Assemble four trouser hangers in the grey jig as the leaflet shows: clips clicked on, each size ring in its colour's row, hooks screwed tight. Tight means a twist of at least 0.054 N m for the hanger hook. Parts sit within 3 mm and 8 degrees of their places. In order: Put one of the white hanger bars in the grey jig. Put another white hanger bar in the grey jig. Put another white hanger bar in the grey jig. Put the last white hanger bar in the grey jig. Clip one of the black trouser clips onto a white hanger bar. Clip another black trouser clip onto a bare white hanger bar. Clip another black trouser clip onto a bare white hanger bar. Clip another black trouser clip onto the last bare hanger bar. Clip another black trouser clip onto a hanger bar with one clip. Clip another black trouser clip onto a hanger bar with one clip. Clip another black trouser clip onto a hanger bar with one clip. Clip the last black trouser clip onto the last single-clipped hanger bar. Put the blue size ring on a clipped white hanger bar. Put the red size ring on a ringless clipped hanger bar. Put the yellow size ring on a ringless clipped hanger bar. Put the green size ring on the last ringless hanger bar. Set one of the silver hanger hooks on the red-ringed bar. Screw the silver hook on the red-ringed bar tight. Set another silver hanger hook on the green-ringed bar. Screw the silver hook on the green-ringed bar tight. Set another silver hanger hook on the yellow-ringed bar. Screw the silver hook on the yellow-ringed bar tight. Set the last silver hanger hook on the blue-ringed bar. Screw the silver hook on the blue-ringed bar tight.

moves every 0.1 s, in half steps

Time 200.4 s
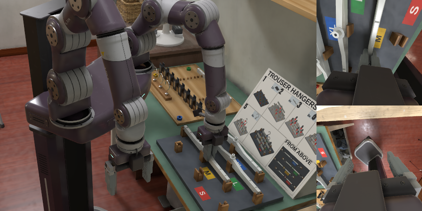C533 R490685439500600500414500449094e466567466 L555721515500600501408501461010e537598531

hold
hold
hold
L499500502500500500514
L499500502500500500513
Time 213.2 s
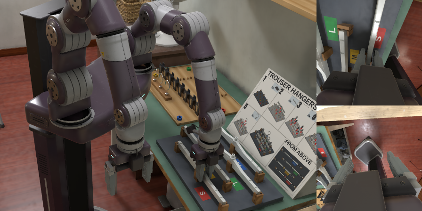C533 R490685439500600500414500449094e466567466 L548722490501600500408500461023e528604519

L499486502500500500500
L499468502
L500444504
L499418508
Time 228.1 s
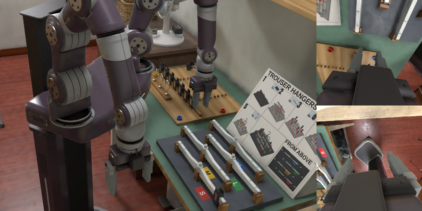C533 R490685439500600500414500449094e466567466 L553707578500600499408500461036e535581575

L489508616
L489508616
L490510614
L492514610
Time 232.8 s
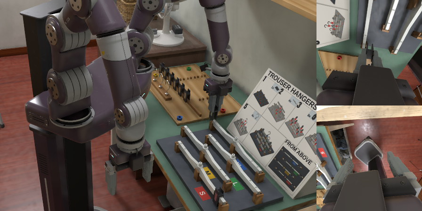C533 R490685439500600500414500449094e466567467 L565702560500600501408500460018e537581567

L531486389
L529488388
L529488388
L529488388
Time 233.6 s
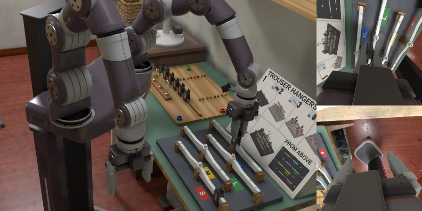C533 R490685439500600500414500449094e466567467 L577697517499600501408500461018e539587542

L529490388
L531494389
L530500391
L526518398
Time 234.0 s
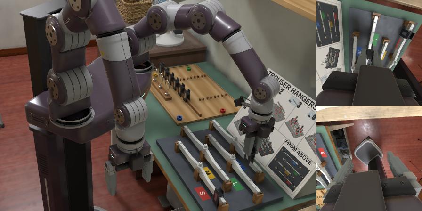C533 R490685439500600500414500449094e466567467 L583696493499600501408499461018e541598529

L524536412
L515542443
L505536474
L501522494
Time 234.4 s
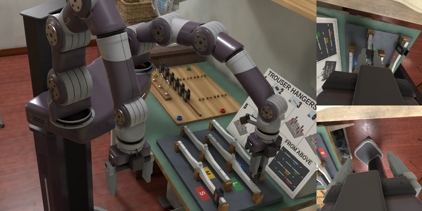C533 R490685439500600500414500449094e466567467 L587704480499600500408499461018e544611522

hold
hold
hold
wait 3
L500498504
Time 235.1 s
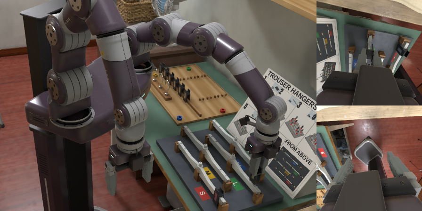C533 R490685439500600500414500449094e466567467 L587705479500600500408499461018e544612522

hold
hold
hold
L499506502
L498514504
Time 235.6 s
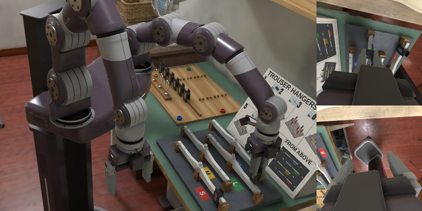C533 R490685439500600500414500449094e466567467 L587705480499600500408499461018e544613522

L498516504
L499516502
L499518502
L499524502
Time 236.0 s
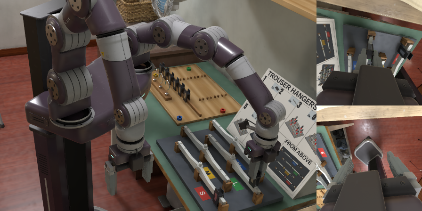C533 R490685439500600500414500449094e466567467 L587709480499600500408499461018e545615521

L499528502
L499528502
L497526501
L497522501
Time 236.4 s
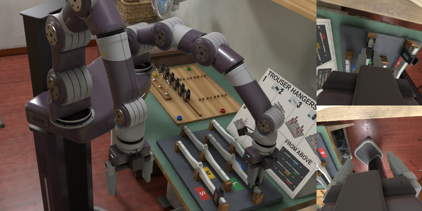C533 R490685439500600500414500449094e466567467 L587716480499600500408499461018e546620520

L499514502
L499512502
L499510502
L499510502
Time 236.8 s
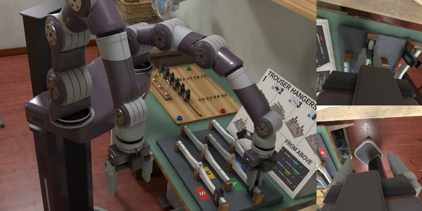C533 R490685439500600500414500449094e466567467 L587718480500600500408500461018e546622520

L499510502
hold
hold
L499504502
L499498502
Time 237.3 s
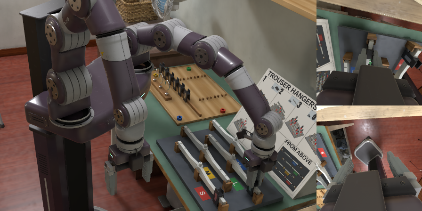C533 R490685439500600500414500449094e466568466 L587718480499600500408499461018e546622520

L499494502
L499490502
L499488502
hold
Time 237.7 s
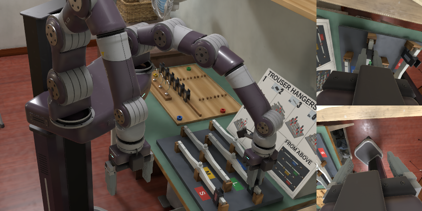C533 R490685439500600500414500449094e466567467 L587717480500600500408499461018e546621520

hold
hold
L499504502
L499510502500500500518
hold
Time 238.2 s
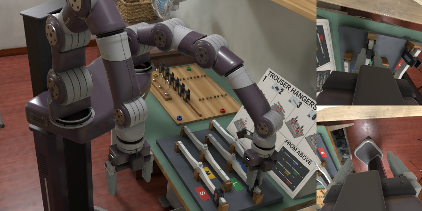C533 R490685439500600500414500449094e466567467 L587718480499600500408499461021e546621520

hold
hold
L497496501
L499480502
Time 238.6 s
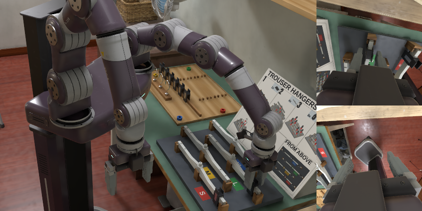C533 R490685439500600500414500449094e466567467 L587718480499600500408499461036e546622520

L498460504
L495438515
L490426533
L482434560
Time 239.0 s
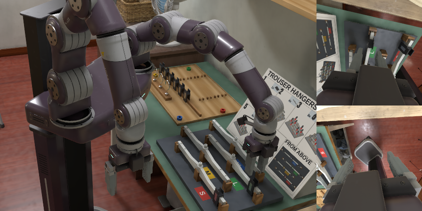C533 R490685439500600500414500449094e466567467 L586707483500600499408500461036e544611523

L475452585
L470472601
L467488606
L467500608
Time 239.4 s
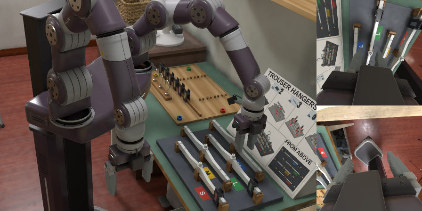C533 R490685439500600500414500449094e466567467 L580700505500600499408500461036e541595534

L467504606
L467506606
L467508606
L467508608
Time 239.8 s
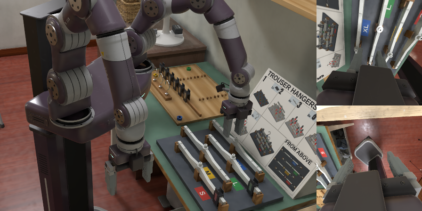C533 R490685439500600500414500449094e466567467 L574702527500600499408500461036e539587545

L468508609
L469508607
L467508606
L467508606
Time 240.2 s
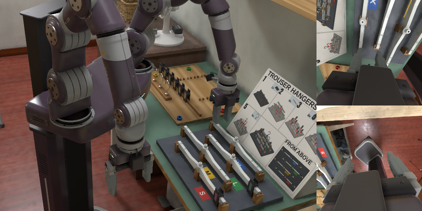C533 R490685439500600500414500449094e466567467 L568703547500600499408500460036e538584557

L467510606502500501500
L467508606
L467508608
L467508608
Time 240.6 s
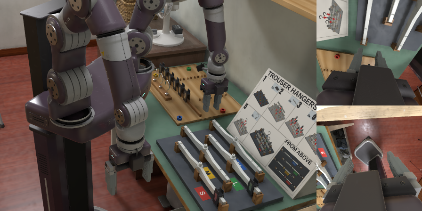C533 R490685439500600500414500449094e466567466 L561705572500600499408499460036e537582571

L467508608
L467508606
L467508606
L467508608
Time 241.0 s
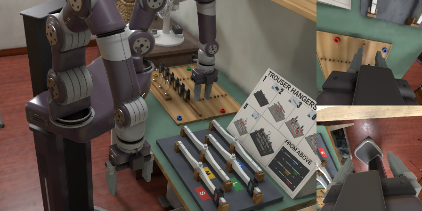C533 R490685439500600500414500449094e466567466 L555707594500600498408499460036e535583586

L467508608
L467508608
L466508605
L467512602
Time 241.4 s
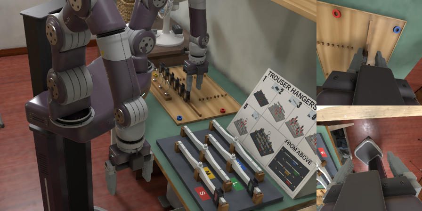C533 R490685439500600500414500449094e466567466 L549709616500600498408500460036e531585602

L470516592
L479520565
L488522536
L493514515
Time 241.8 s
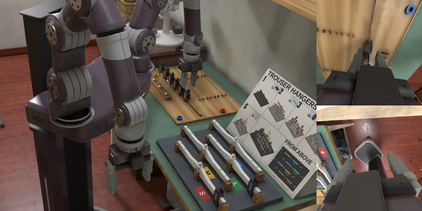C533 R490685440500600500414500449094e466567466 L546714628500600499408499460036e528590612

hold
hold
hold
hold
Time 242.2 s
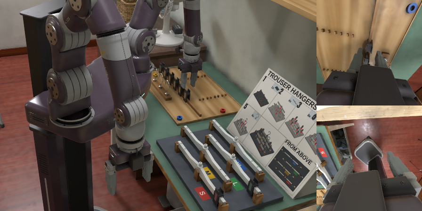C533 R490685439500600500414500449094e466567467 L545714628500600499408500460036e529590612

hold
hold
L499498497
hold
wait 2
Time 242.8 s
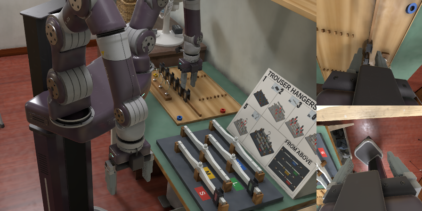C533 R490685439500600500414500449094e466567467 L546714628500600499408500460036e529590612

L500512500
L500526500
L498532499
L500530500
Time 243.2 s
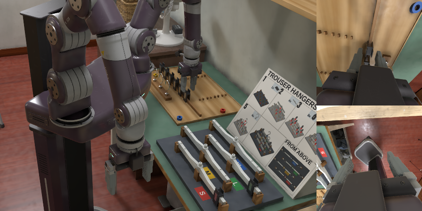C533 R490685439500600500414500449094e466567467 L546718628500600499408500460036e530594614

L498524499
L498516499
L498508499
L498504499
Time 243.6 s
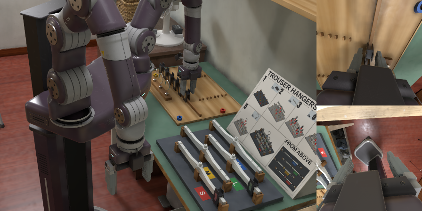C533 R490685439500600500414500449094e466567467 L546722628500600499408500460036e532598615

hold
hold
L498498499500500500464
hold
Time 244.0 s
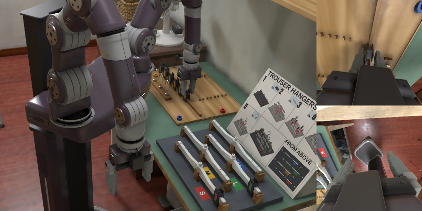C533 R490685439500600500414500449094e466567467 L546723628500600499408500460018e532598615

hold
hold
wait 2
L499478497
L498456495
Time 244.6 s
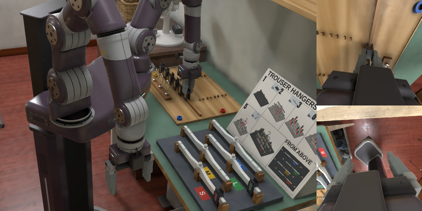C533 R490685440500600500414500449094e466567467 L546720628500600500408500460018e531597615

L502432477
L506420452
L510432425
L512452405
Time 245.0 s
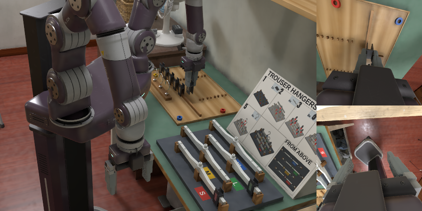C533 R490685439500600500414500449094e466567467 L547706616500600500408500460018e528584604

L516470393
L517480389
L516488387
L514492386
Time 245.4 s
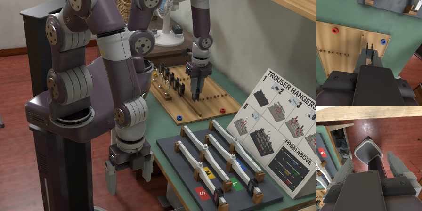C533 R490685439500600500414500449094e466567467 L550702593499600501408500460018e529578588

L514494386
L517494385
L515494384
L514494386
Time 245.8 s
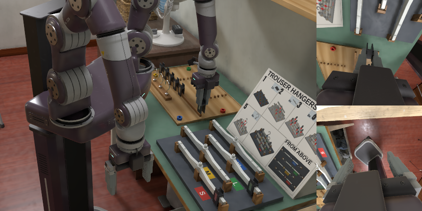C533 R490685439500600500414500449094e466567467 L554701569500600501408500460018e531577572

L514494386
L516494387
L516494387
L516494387
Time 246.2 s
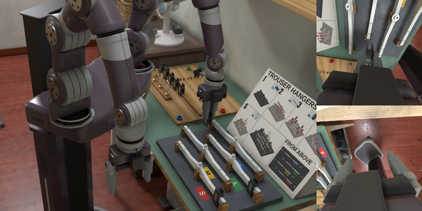C533 R490685439500600500414500449094e466567467 L557700545500600501408500460018e531578558

L516494387
L514494388
L514494388
L516494387
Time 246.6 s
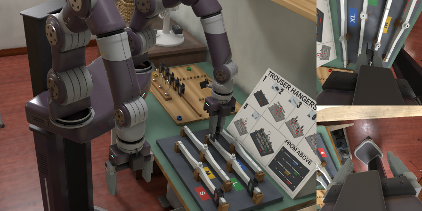C533 R490685439500600500414500449094e466567467 L560699522499600501408500460018e531581545

L516494387
L515498388498502499500
L515508395
L514520405
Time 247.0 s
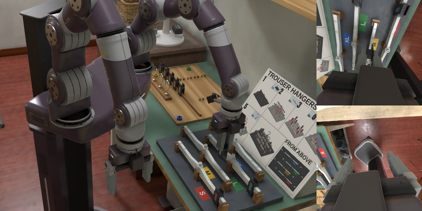C533 R490685439500600500414500449094e466567467 L563699499499600501408500461018e531588532

L509530436
L503530469
L500518491
L500506500
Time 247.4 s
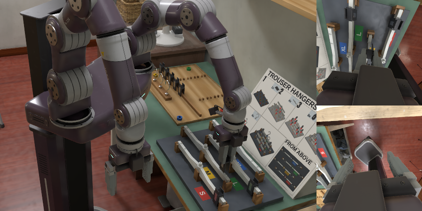C533 R490685439500600500414500449094e466567467 L564705492500600500408500461018e533595526

L499500502
hold
hold
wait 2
L500498504
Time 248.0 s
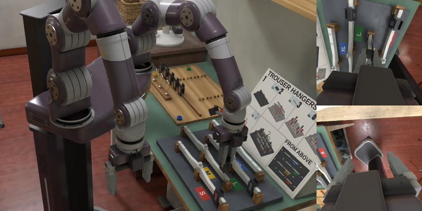C533 R490685439500600500414500449094e466567467 L564705492500600500408500461018e533595526

hold
hold
hold
L499506502
L499514502499498502500
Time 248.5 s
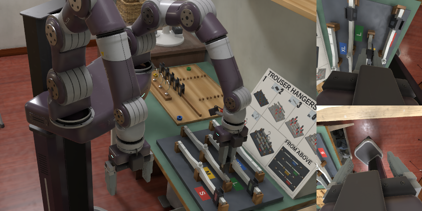C533 R490685439500600500414500449094e466567467 L564706492499600500408500461018e533595526

L499516502
L499516502498500499500
L499520502
L497524503
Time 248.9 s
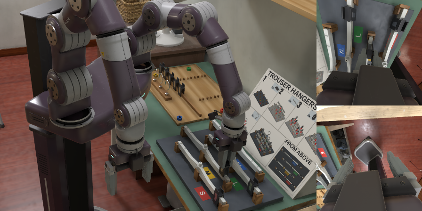C533 R490685439500600500414500449094e466567467 L564710492499600500408499461018e535598525

L499528502
L499530502
L499526502
L499520502
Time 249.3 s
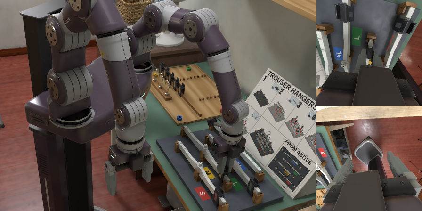C533 R490685439500600500414500449094e466567467 L564716492499600500408499461018e536603524

L499514502
L498512504
L499510502
L499510502
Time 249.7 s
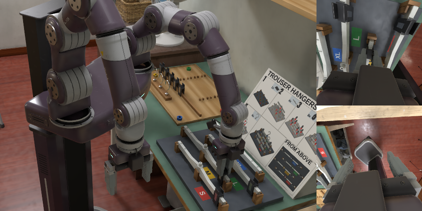C533 R490685439500600500414500449094e466567467 L564718493499600500408499461018e537604523

L500510500
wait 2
L500504500
L500498500
L500494500
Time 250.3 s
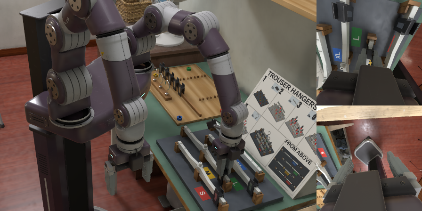C533 R490685439500600500414500449094e466568466 L564718493499600500408499461018e537604523

L500490500
hold
L498492499
hold
